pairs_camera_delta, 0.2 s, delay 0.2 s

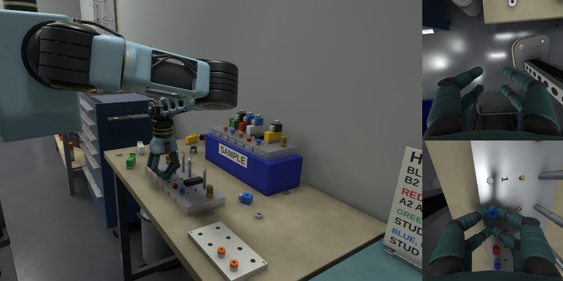R -153 111 943, -2 95 32, 88 -13 45, 9, tips 19 -12 129, 19 13 130, -19 4 128, -19 -6 128. L -557 -104 1142, -2 95 30, 46 28 -84, 32, tips 19 24 131, 19 -24 131, -19 -24 131, -19 24 131. Base. Camera 1288, 2 -95 -30

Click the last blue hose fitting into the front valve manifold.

R: position x=+1 y=-6 z=+0 rotation rx=-0.8 ry=+0.1 rz=-0.2 grip=-9 thumb thumb_x=+0 thumb_y=+23 thumb_z=-13 index index_x=+0 index_y=-38 index_z=-26 middle middle_x=+0 middle_y=-27 middle_z=-20 ring ring_x=+0 ring_y=+28 ring_z=-20 | L: position x=+1 y=+0 z=+2 rotation rx=-0.1 ry=+0.0 rz=+0.0 grip=+1 thumb thumb_x=+0 thumb_y=+0 thumb_z=+0 index index_x=+0 index_y=+0 index_z=+0 middle middle_x=+0 middle_y=+0 middle_z=+0 ring ring_x=+0 ring_y=+0 ring_z=+0 | base forward=+0 left=+0 turn_left=+0.0
